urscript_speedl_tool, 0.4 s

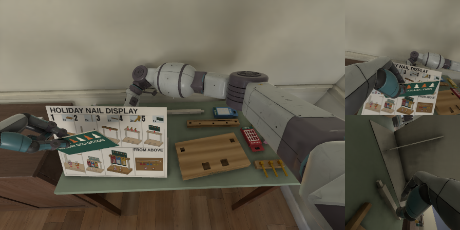R -265 597 463, -70 70 -12, 8 -8 -99, 19, tips 21 31 153, 23 85 155, 9 54 93. L -303 370 220, 72 68 15, 21 -1 -98, 0, tips 22 -51 153, 25 -69 154, 9 -56 79. Base. Camera 1430, 0 76 65, 100 0 0

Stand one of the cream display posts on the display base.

speedl(in_tool([0.007, -0.007, 0.010, 0.00, -0.01, 0.00]), a=5) # right
rq_move(216) # right
set_thumb([0.000, 0.000, 0.000]) # right
set_index([0.000, 0.000, 0.000]) # right
set_middle([0.000, 0.000, 0.000]) # right
speedl(in_tool([0.000, 0.000, 0.000, 0.00, 0.00, 0.00]), a=5) # left
rq_move(255) # left
set_thumb([0.000, 0.000, 0.000]) # left
set_index([0.000, 0.000, 0.000]) # left
set_middle([0.000, 0.000, 0.000]) # left
set_base([0.000, 0.000, 0.000])
